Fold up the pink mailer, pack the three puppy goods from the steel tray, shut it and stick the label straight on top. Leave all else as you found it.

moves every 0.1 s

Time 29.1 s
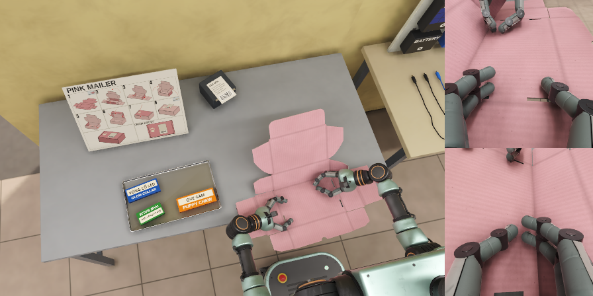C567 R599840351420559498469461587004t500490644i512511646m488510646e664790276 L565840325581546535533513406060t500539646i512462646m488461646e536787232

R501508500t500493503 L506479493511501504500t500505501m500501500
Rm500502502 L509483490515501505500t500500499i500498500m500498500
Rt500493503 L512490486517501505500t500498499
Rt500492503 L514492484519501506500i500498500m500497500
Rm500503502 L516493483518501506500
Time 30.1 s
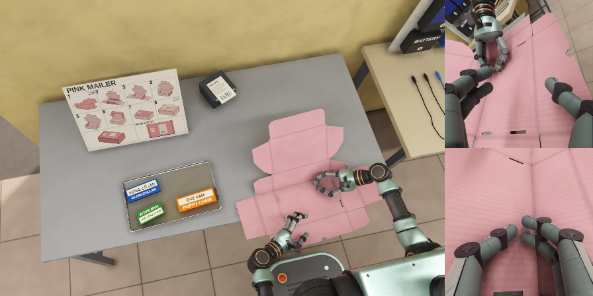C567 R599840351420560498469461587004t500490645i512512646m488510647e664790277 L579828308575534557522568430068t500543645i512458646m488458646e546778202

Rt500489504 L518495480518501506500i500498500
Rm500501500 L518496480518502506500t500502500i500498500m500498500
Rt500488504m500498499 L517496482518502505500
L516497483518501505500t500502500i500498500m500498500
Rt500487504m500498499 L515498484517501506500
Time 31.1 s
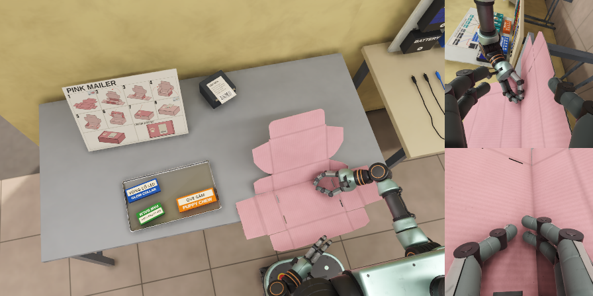C567 R599840351420559498469461587006t500489645i512512646m488512647e663790277 L593828291572510568504598482076t500547645i512454646m488454646e563771192

Rt500486505 L496533513
Rt500485505 L492514527
L492499529496501500500
L494493523492501499500
L496487516488501497500
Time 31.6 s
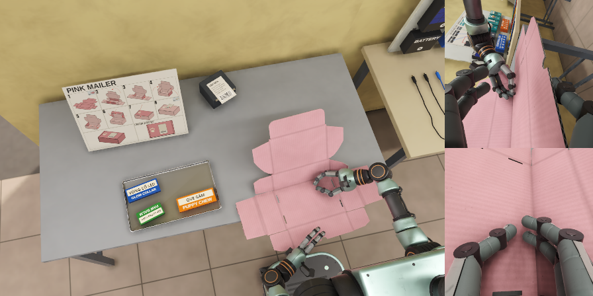C567 R599839351420559498469461587006t500489645i512512646m488512647e663790277 L591835301574511567505598478076t500547645i512454646m488454646e561778202

L498483511485501495500
L499482510483501494500
L499484511483501495500i500499500m500499500
L500487513483501496500
L500488515482501496500t500497501m500498500
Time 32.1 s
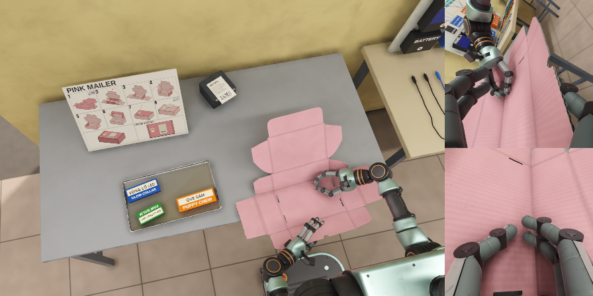C567 R599839351420559498469461587006t500489645i512512646m488512647e664790277 L590828306576524560512587451080t500551645i512453646m488454646e559778202

Rt500485505 L499490517482501496500t500496501i500499500
Rt500485505 L499491518482501496500i500498500
L499492520483501496500
Rt500484505 L499493521483501497500m500498500
L498494523482501498500t500494501
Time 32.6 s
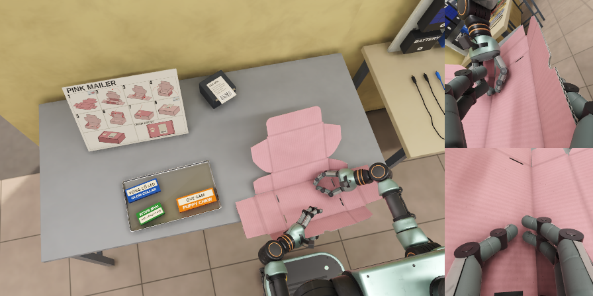C567 R599839351420559498469461587005t500490644i512512646m488512647e664790277 L589824313579537549515566427083t500552645i512452646m488452646e558783209

L498495524482501498500i500499500
Rt500484505 L499497524482500499500
L499498525483500500500i500498500m500499500
Rt500484505 L499500526484500502500
L498501526486500502500
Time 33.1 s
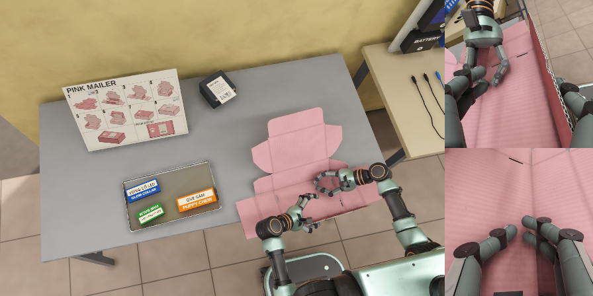C567 R599839351420560498469461587006t500489645i512512646m488512647e663790277 L588823324579550535514540410085t500553646i512450646m488451646e558789226

L498501519491500501500
Lt500493500
L501500504499500500500
L501500502t500492500
hold
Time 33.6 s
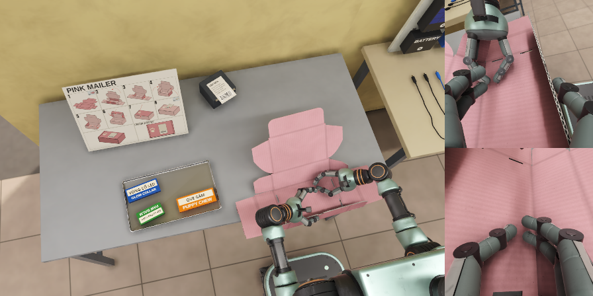C567 R599840351420560498469461587006t500489645i512512646m488512647e663790277 L588824328579554530513532406084t500552646i512450646m488450646e558790233

L500500503
L499504511501502501500
L497509521503504503500
L497514523506506505500
L499518520510508505500
